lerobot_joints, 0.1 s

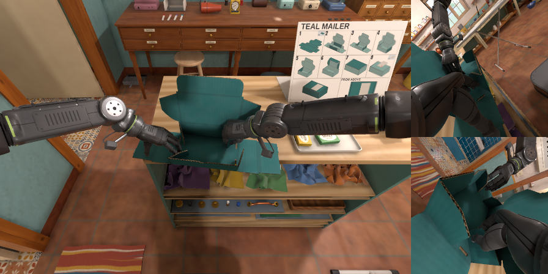R joints 96 38 -125 100 80 -16 -20, 541 -87 860, 36 -2 -93, 14 99 3, 0, tips 18 38 103, 17 47 106, 3 40 104, -10 36 99, -20 39 91. L joints 85 48 -108 92 128 -46 -71, 488 138 864, -1 -9 -100, 3 100 -9, 81, tips 13 12 103, 17 -89 104, 4 -91 105, -11 -91 101, -24 -90 85. Torso joints 710. Base. Head 0 50. Camera 129 0 1375, 64 0 -77, 0 -100 0
{"right_j1.pos": 95.8, "right_j2.pos": 38.5, "right_j3.pos": -124.5, "right_j4.pos": 100.1, "right_j5.pos": 80.1, "right_j6.pos": -15.6, "right_j7.pos": -20.4, "right_grip.pos": 0, "right_thumb_x.pos": 17.7, "right_thumb_y.pos": 37.8, "right_thumb_z.pos": 102.8, "right_index_x.pos": 16.8, "right_index_y.pos": 47.3, "right_index_z.pos": 105.5, "right_middle_x.pos": 3.0, "right_middle_y.pos": 39.5, "right_middle_z.pos": 103.6, "right_ring_x.pos": -9.9, "right_ring_y.pos": 35.9, "right_ring_z.pos": 98.9, "right_little_x.pos": -20.3, "right_little_y.pos": 38.9, "right_little_z.pos": 90.8, "left_j1.pos": 84.7, "left_j2.pos": 48.5, "left_j3.pos": -107.6, "left_j4.pos": 92.4, "left_j5.pos": 128.3, "left_j6.pos": -45.6, "left_j7.pos": -71.1, "left_grip.pos": 100, "left_thumb_x.pos": 12.9, "left_thumb_y.pos": 12.0, "left_thumb_z.pos": 102.7, "left_index_x.pos": 17.3, "left_index_y.pos": -89.1, "left_index_z.pos": 104.2, "left_middle_x.pos": 3.6, "left_middle_y.pos": -91.1, "left_middle_z.pos": 104.8, "left_ring_x.pos": -10.9, "left_ring_y.pos": -91.4, "left_ring_z.pos": 101.0, "left_little_x.pos": -24.2, "left_little_y.pos": -89.7, "left_little_z.pos": 84.6, "t1.pos": 709.5, "forward.pos": 0.0, "left.pos": 0.0, "turn_left.pos": 0.0, "pan.pos": -0.1, "tilt.pos": 50.0}

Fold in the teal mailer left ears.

{"right_j1.pos": 95.1, "right_j2.pos": 38.0, "right_j3.pos": -124.8, "right_j4.pos": 99.4, "right_j5.pos": 80.6, "right_j6.pos": -15.3, "right_j7.pos": -21.0, "right_grip.pos": 0, "right_thumb_x.pos": 19.8, "right_thumb_y.pos": 74.8, "right_thumb_z.pos": 74.8, "right_index_x.pos": 15.8, "right_index_y.pos": 20.9, "right_index_z.pos": 90.5, "right_middle_x.pos": 4.9, "right_middle_y.pos": 28.5, "right_middle_z.pos": 96.5, "right_ring_x.pos": -9.7, "right_ring_y.pos": 36.5, "right_ring_z.pos": 99.1, "right_little_x.pos": -24.1, "right_little_y.pos": 39.6, "right_little_z.pos": 91.4, "left_j1.pos": 87.3, "left_j2.pos": 51.0, "left_j3.pos": -106.8, "left_j4.pos": 93.7, "left_j5.pos": 129.0, "left_j6.pos": -48.8, "left_j7.pos": -70.6, "left_grip.pos": 100, "left_thumb_x.pos": 13.0, "left_thumb_y.pos": 12.2, "left_thumb_z.pos": 102.9, "left_index_x.pos": 18.3, "left_index_y.pos": -92.1, "left_index_z.pos": 103.2, "left_middle_x.pos": 3.5, "left_middle_y.pos": -91.7, "left_middle_z.pos": 104.0, "left_ring_x.pos": -10.5, "left_ring_y.pos": -91.9, "left_ring_z.pos": 100.8, "left_little_x.pos": -24.1, "left_little_y.pos": -89.8, "left_little_z.pos": 84.7, "t1.pos": 710.2, "forward.pos": 0.0, "left.pos": -0.1, "turn_left.pos": 0.0, "pan.pos": -0.1, "tilt.pos": 50.0}
